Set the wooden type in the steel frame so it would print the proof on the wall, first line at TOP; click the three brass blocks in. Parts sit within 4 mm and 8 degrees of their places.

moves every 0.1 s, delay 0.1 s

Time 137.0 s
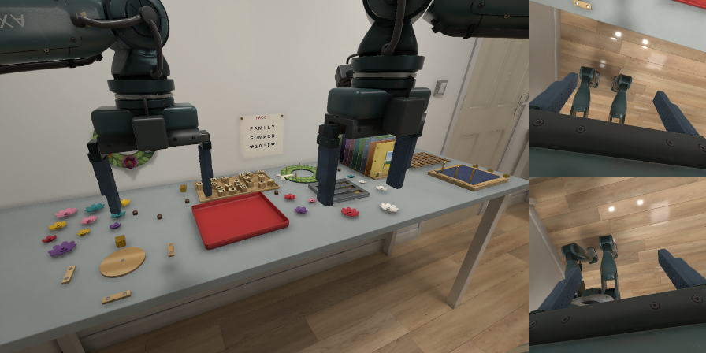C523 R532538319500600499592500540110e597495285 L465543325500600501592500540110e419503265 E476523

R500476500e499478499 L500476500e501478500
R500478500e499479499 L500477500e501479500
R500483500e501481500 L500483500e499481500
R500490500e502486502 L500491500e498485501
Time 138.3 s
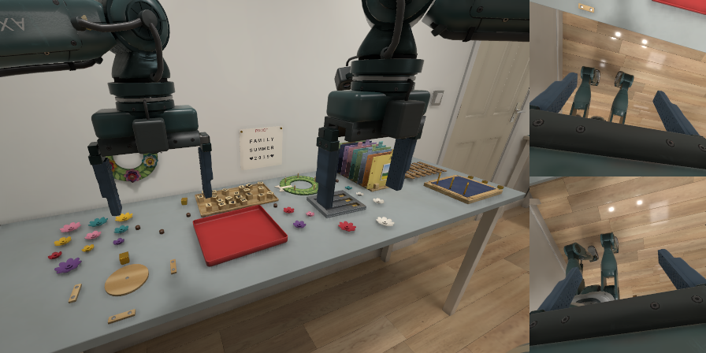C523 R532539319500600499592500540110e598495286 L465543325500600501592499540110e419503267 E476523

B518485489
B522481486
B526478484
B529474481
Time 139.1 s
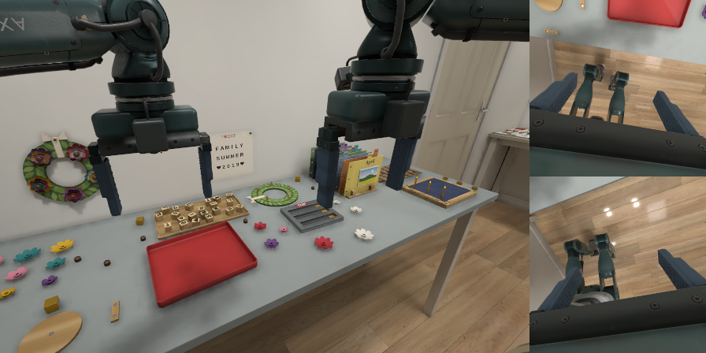C523 R532539319500600499592500540110e599495287 L465544325500600501592500540110e420503269 E476523

B541464473
B542462472
B543461472
B543461472
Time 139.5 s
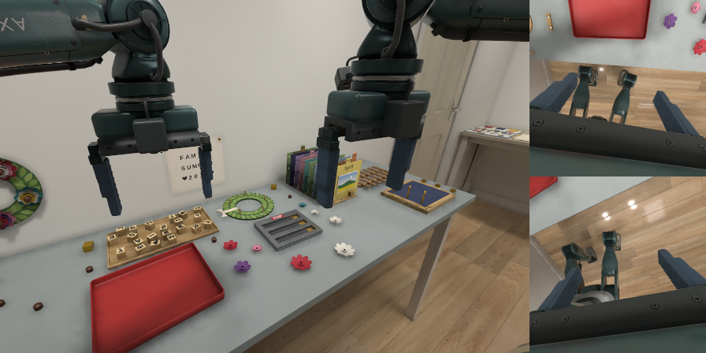C523 R532539319500600499592500540110e599495287 L465544324500600501592500540110e420503269 E476523

B543462472
B543462472
B542463473
B540464474
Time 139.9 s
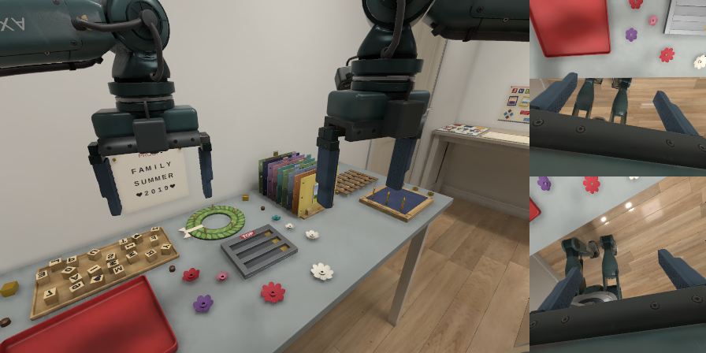C523 R532539319500600499592500540110e599495287 L465544324500600501592500540110e420503269 E476523

B538466475
B536468476
B533471479
B530474481
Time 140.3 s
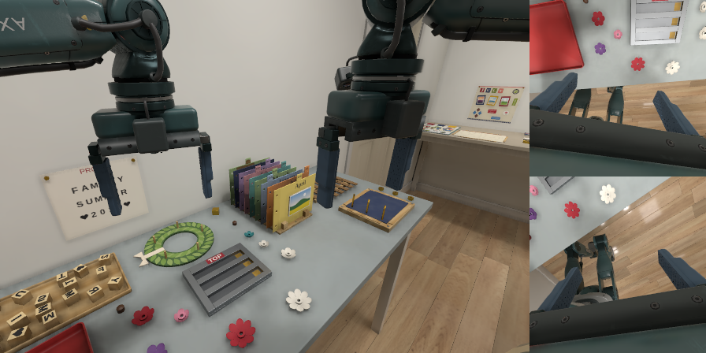C523 R532539319500600499592500540110e599495287 L465544324500600501592500540110e420503268 E476523

B526477483
B523480485
B519483487
B516487490
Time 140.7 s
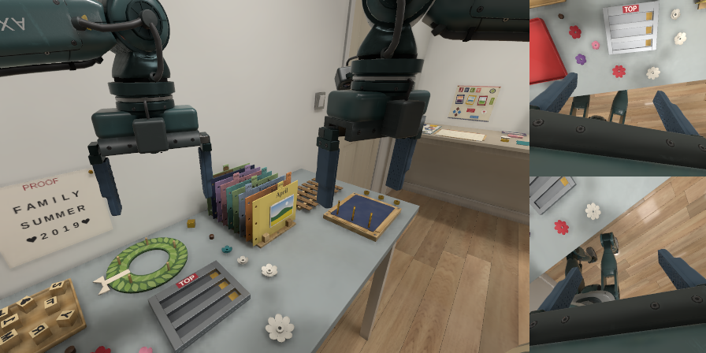C523 R532539319500600499592500540110e598495286 L465544324500600501592500540110e419503267 E476523

B511490493
B507494496
hold
hold
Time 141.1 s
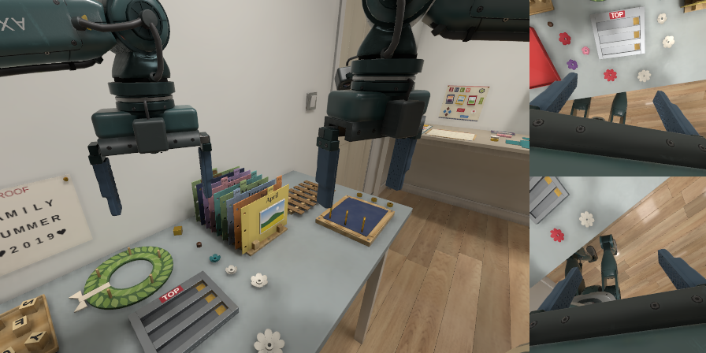C523 R532539319500600499592500540110e597495285 L465544324500600501592500540110e418503265 E476523

hold
hold
hold
hold
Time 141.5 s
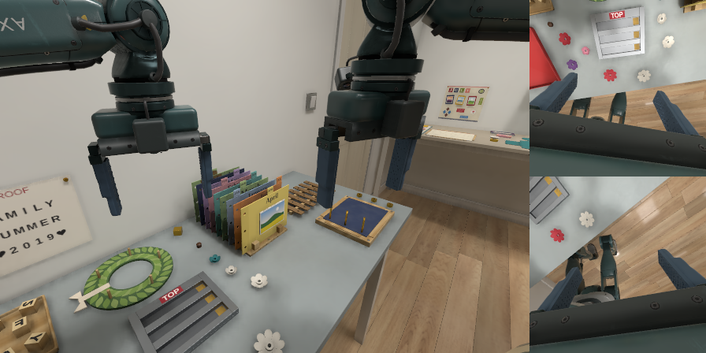C523 R532539319500600499592500540110e598495285 L465544324500600501592500540110e419503265 E476523

hold
E510505
E534517
E568533
E599549
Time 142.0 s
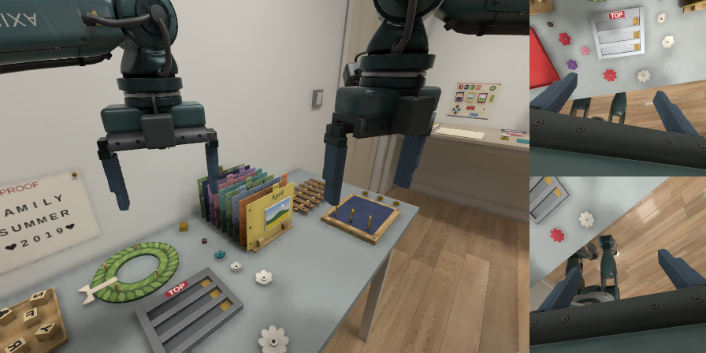C526 R540538316500600499595500533110e602494277 L473543327500600501595500532110e422502272 E481526

E618559
E621560
E606553
E577538
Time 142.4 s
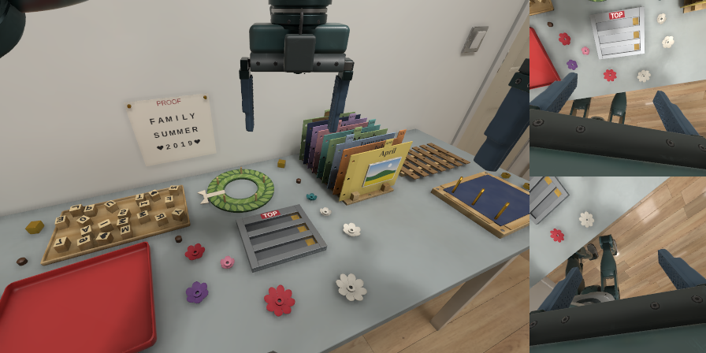C540 R577533288500600499599500484110e614489224 L524537329501600501599500483110e453496305 E509540

hold
hold
hold
hold
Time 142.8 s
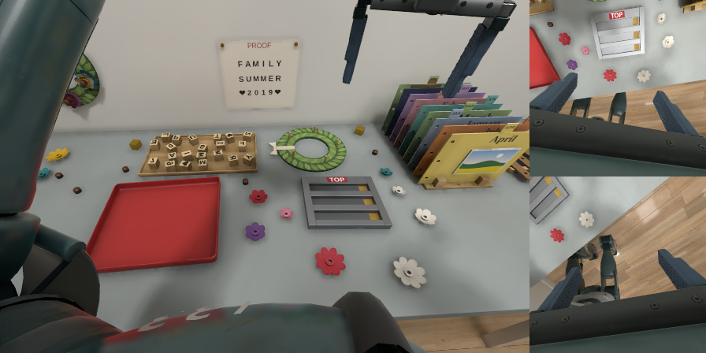C545 R588530272499600499593500464110e611487202 L544535323501600501593500464110e469494314 E521546

hold
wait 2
L496504503500501500494
L490512508500502500468
L476530519500503500500
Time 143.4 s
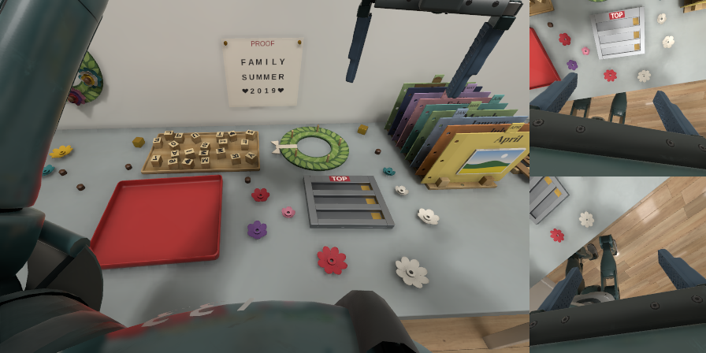C545 R588530272499600499593500464110e610487202 L543536324501600501593500463102e467495315 E521546

L463550530500505500460
L455571537499507500460e455532525
L451585539499508500460e455539523
L449588540500508500460e456541518
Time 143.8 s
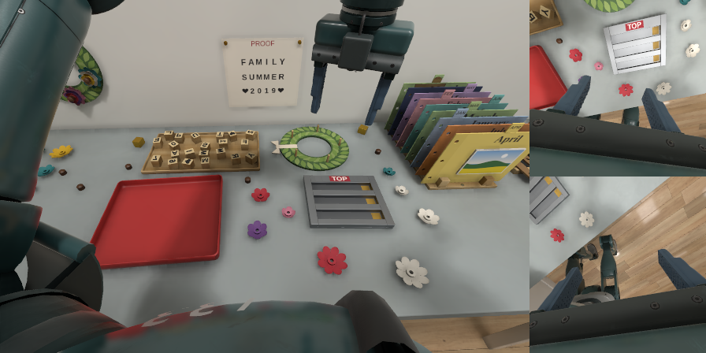C545 R588530272499600499593500464110e610487202 L526561338501600500589499455066e448509326 E521546

L449580540500507500500
L449560540500507501500
L451538540500508501500
L454518537500507500500
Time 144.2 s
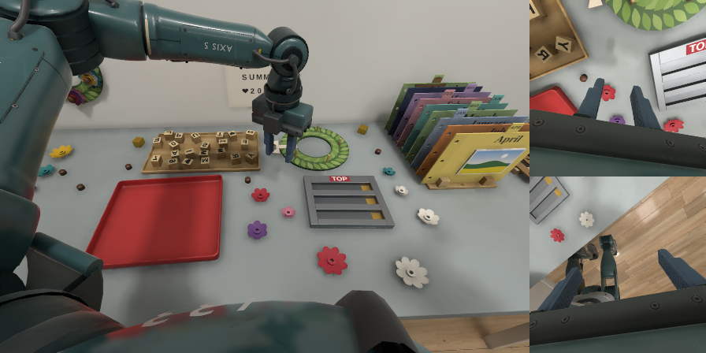C546 R588530272499600499593500464110e611487202 L503593356500600500583500445031e433524329 E521546

L459506532500506500500
L472501522500504500500
L486500512500502500500
L496499505
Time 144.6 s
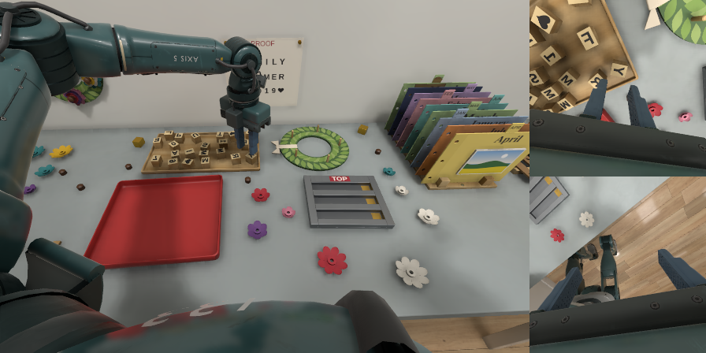C545 R588530272499600499593500464110e611487202 L488596368500600499579499438031e426527328 E521546

hold
hold
hold
L507507502e508499502
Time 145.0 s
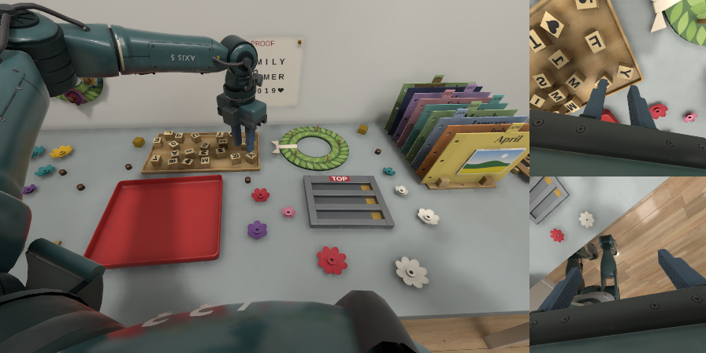C545 R588530272499600499593500464110e610487202 L488596369500600499578499438031e426527328 E521546

L512514503501499500500
L510517503
L504516502501500500500
L501513501501500500500
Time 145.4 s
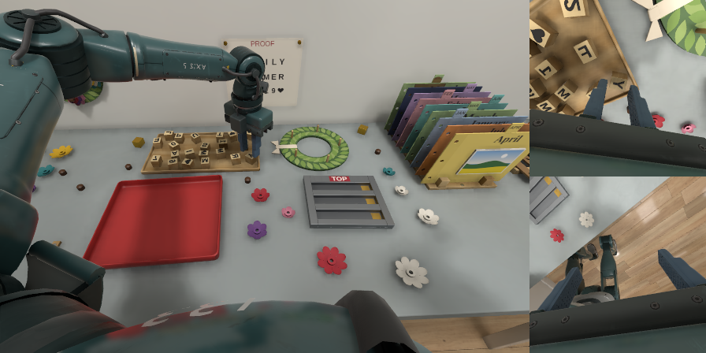C545 R588531272499600499593500464110e610487202 L491602370500600501579500439031e430529329 E521546

L500511500
L500507500
L500504500500500500486
hold
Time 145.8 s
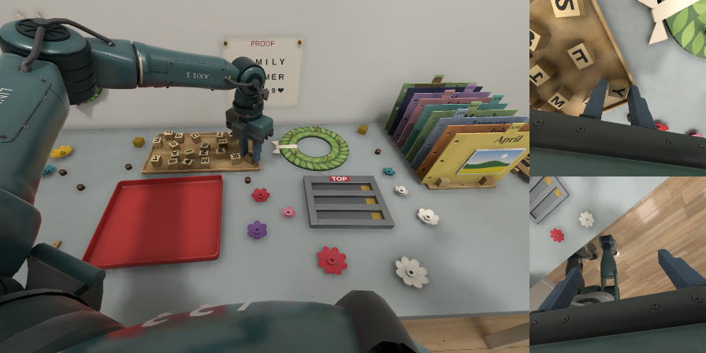C545 R588531272499600499593500464110e610487202 L492606371500600501579501439030e431531330 E521546

hold
hold
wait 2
L500492500
L500483500
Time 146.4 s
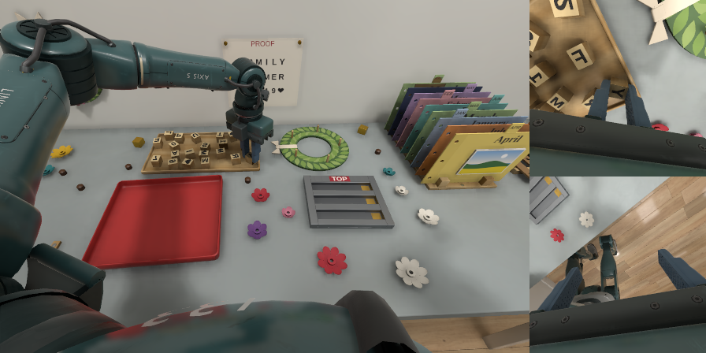C545 R588531272499600499593500464110e610487202 L491606370500600501579501439023e430530330 E521546

L501473499500498500500
L504468498500495500500
L512477494500484500500
L520490488500471500500e513489501
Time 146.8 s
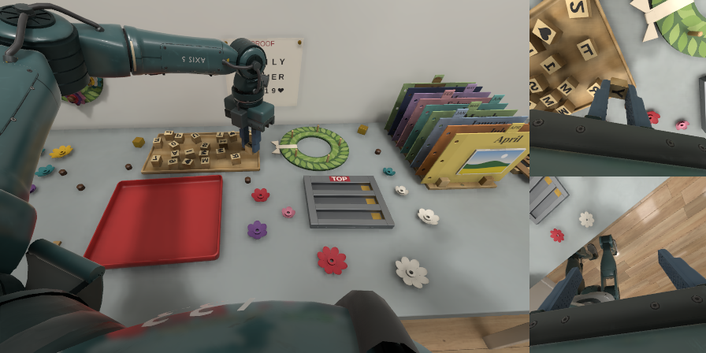C545 R588530272499600499593500464110e611487202 L493594370500600501583500444023e431525329 E521546

L527498484500460501500
L531500481500453500500
L533500480501451500500
L533499480501450500500e525491500
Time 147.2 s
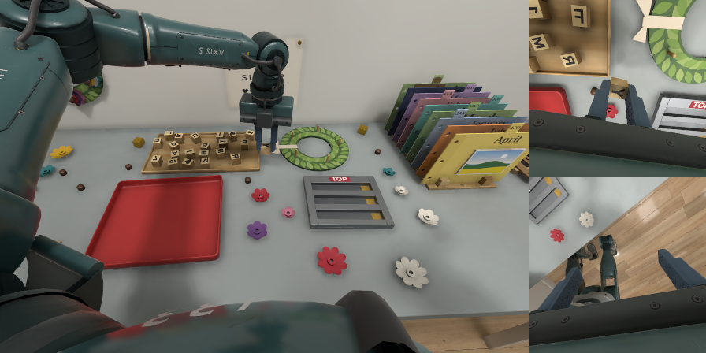C545 R588531272499600499593500464110e610487202 L505593362500600501600500504023e440522330 E521546

L533500480500449499500e527490499
L533500480500450499500
L533500480500450500500
L532501480500450500500
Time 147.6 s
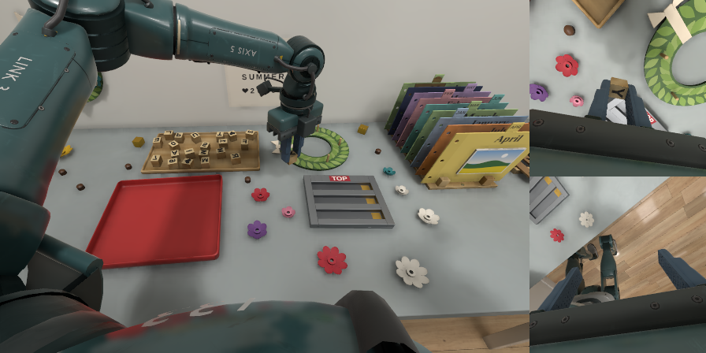C545 R588530272499600499593500464110e610487202 L520592353500600501569499572023e452518329 E521546

L530502482501453500500
L527503484501459499500
L518503490501472499500
L509502495500485500500e511496497
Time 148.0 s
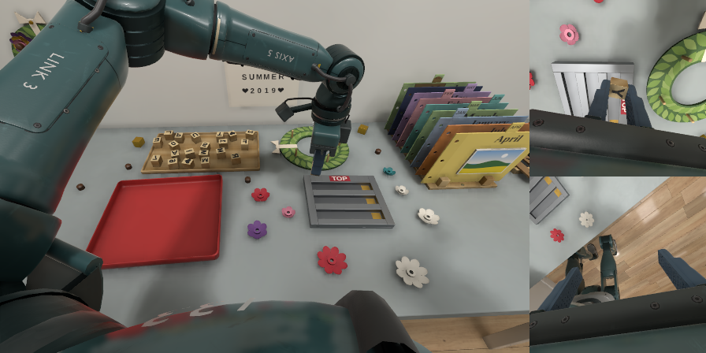C545 R588530272499600499593500464110e610487202 L532594345500600501511499599023e462516327 E521546

L504501498
L501500499500499500500
hold
hold
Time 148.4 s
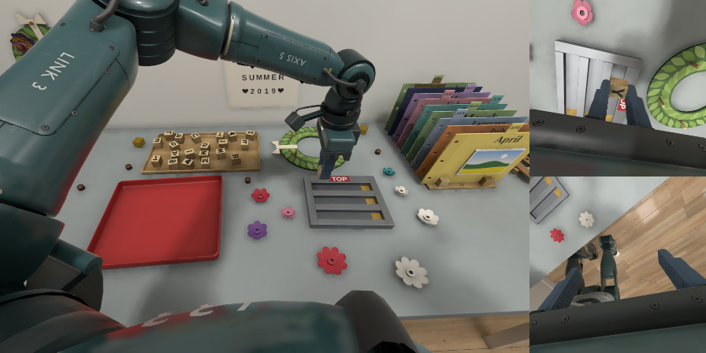C545 R588531272499600499593500464110e610487202 L534594344500600501502499600023e464516327 E521546

L501509501500499499500
L501517501501499498500
L500518501
L499515500
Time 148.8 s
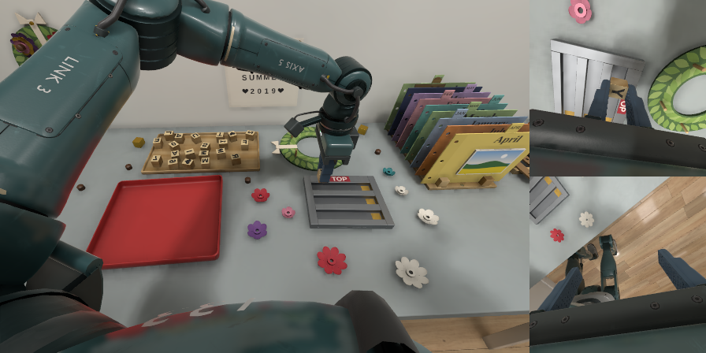C546 R588531272499600499593500464110e610487202 L534599344502600502501498600023e464518328 E521546

L497512500
L494510500
L494509500
L495507500
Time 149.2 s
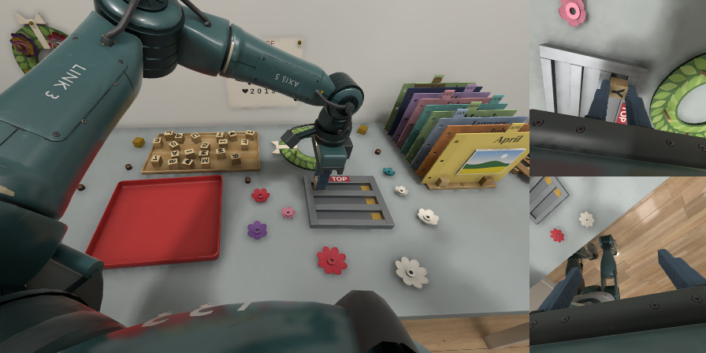C545 R588531272499600499593500464110e611487202 L533604345502600502501498600023e463521328 E521546

L497504500
hold
hold
L499500500500500500510
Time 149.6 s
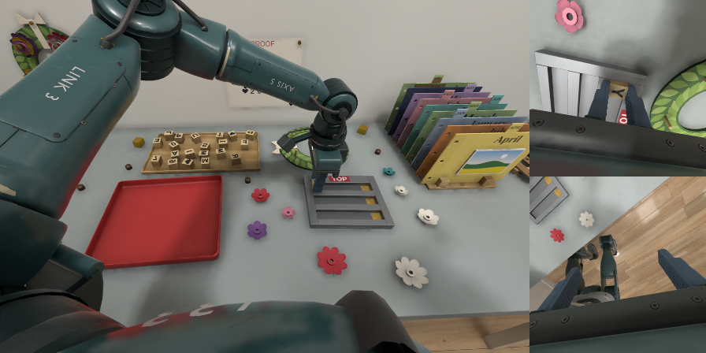C545 R588531272499600499593500464110e610487202 L532606345502600502501498600023e463521329 E521546

L499500500500500500507
L500500500
hold
hold
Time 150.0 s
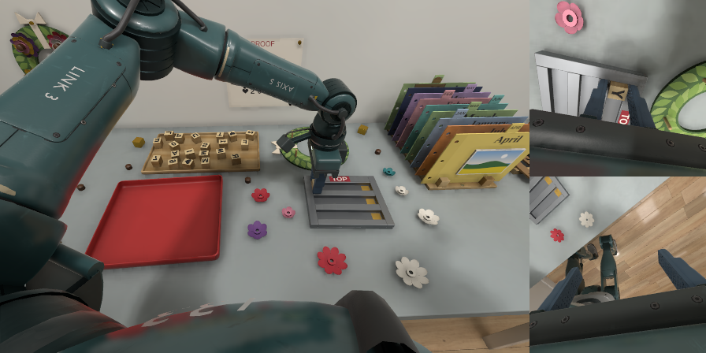C545 R588531272499600499593500464110e610487202 L531606345502600502501498600030e462521329 E521546

hold
L500492500
L499485500
L496481502
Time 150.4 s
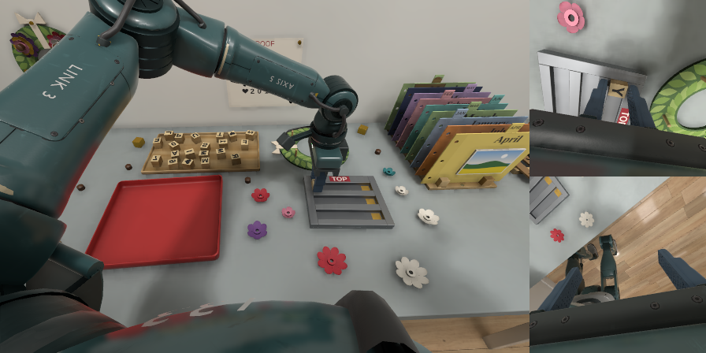C545 R588531272499600499593500464110e610487202 L531602345502600502501498600030e462519328 E521546

L489482506500499500500
L474488513
L459497520499499501497
L448500526499499501497e459497500
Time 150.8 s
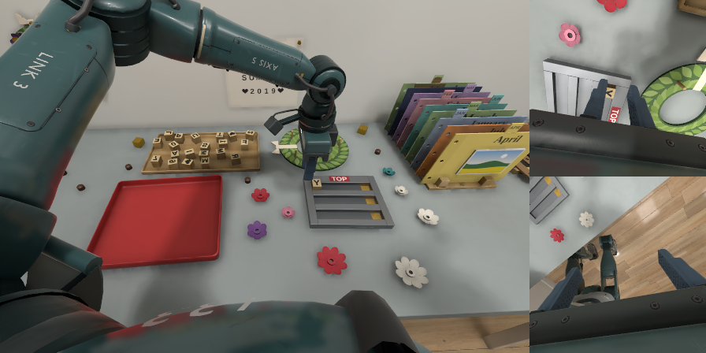C545 R588531272499600499593500464110e610487202 L520597350502600502500498600029e451517329 E521546

L444501527500499500500
L443500528500499500500
L442500529
L442501529500499501500
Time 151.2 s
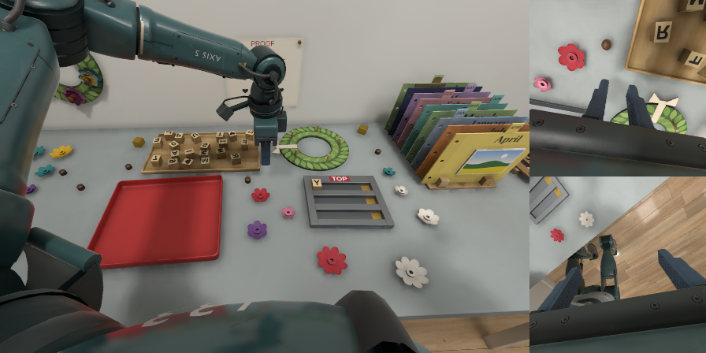C545 R588530272499600499593500464110e611487202 L495597363502600502499498600027e432517327 E521546

L443501528500498501500e462515493
L443500528e464518492
L442500529499498500500e471513491
L442500529
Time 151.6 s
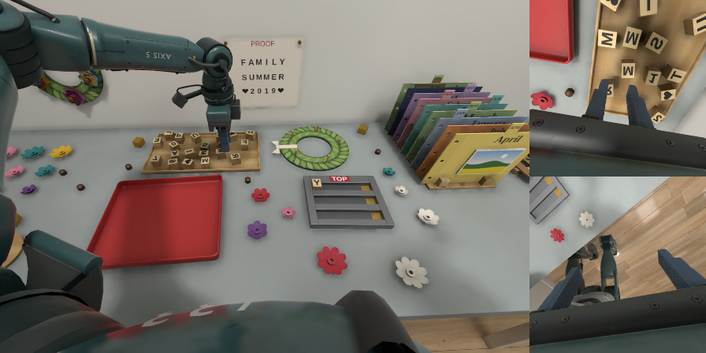C545 R588530272499600499593500464110e611487202 L469597376501600501496499600027e416524324 E521546

L443500528500499501500
L443501528
L444502528500499500500
L447503527500498500500
